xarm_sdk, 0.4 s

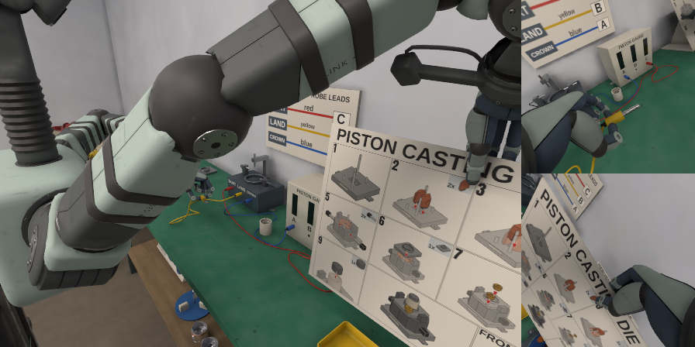R 461 -543 446, 7 1 -100, 96 25 7, 0, tips 13 32 104, 19 42 106, 4 40 103, -11 39 101. L 420 113 151, -2 -47 -88, -100 7 -1, 3, tips 15 -27 90, 17 -48 92, 6 -38 52, -9 -37 46. Base. Camera 76 -636 570, 56 74 -38, 79 -61 0
right.set_servo_cartesian([461.4, -542.5, 445.9, 175.9, 0.7, 104.7])
right.set_gripper_position(0)
right.move_thumb(13.3, 32.4, 103.7)
right.move_index(18.6, 42.5, 105.7)
right.move_middle(3.7, 40.0, 103.1)
right.move_ring(-10.5, 38.7, 100.9)
left.set_servo_cartesian([420.1, 112.8, 151.2, -179.4, -27.8, -94.2])
left.set_gripper_position(32)
left.move_thumb(15.3, -27.3, 89.8)
left.move_index(17.1, -48.1, 91.7)
left.move_middle(5.6, -37.8, 51.8)
left.move_ring(-9.1, -36.8, 45.9)
base.move(0.0, 0.0, 0.0)

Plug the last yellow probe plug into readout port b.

right.set_servo_cartesian([461.6, -539.7, 448.1, 175.9, 0.9, 104.7])
right.move_thumb(16.5, 71.5, 76.7)
right.move_index(14.3, 20.6, 93.7)
right.move_middle(4.7, 25.5, 92.7)
right.move_ring(-9.9, 36.4, 99.7)
left.set_servo_cartesian([420.1, 114.8, 151.0, -179.4, -27.9, -94.2])
left.set_gripper_position(0)
left.move_thumb(16.3, -35.1, 86.5)
left.move_index(17.4, -39.9, 87.3)
left.move_middle(5.6, -37.8, 51.7)
left.move_ring(-9.1, -37.0, 45.8)
base.move(0.2, -28.3, 0.0)
